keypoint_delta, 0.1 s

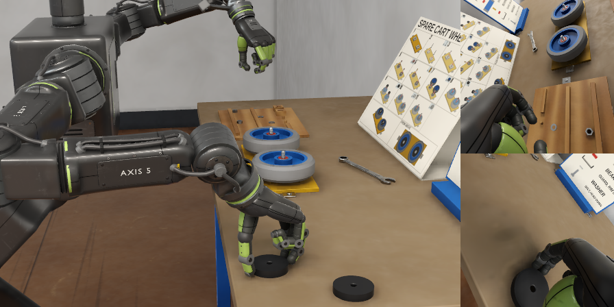R 51 501 1021, 1 100 0, 81 0 58, 58, tips 15 10 124, 24 83 125, 6 83 125, -10 40 66, -21 39 60. L 50 388 1849, 0 100 0, -58 0 81, 12, tips 17 -28 107, 17 -67 108, 6 -44 74, -10 -40 66, -21 -39 60. Base. Camera 508, -1 31 95, 100 2 0

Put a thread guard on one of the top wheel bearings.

R500500500515500511485500489t500500500i500497500m500497500r500500500l500500500 L500500500t500500500i500500500m499500500r500500500l500500500 B500500500
